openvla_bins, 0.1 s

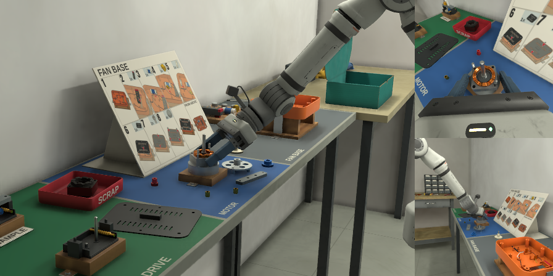R -4 43 1525, -78 62 -11, -33 -26 91, 71. Camera 498, 2 -96 -26

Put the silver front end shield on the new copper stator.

128 123 127 128 128 128 165
